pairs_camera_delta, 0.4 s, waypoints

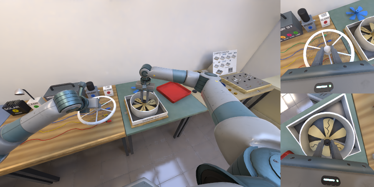R 34 56 751, -1 76 65, -96 -18 20, 29. L -284 79 604, -6 19 98, 100 -6 7, 31. Camera 610, 0 -76 -65

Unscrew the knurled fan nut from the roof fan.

R: position x=+1 y=-1 z=+1 rotation rx=+0.7 ry=-44.1 rz=-37.9 grip=-29 | L: position x=+0 y=+0 z=+0 grip=-10
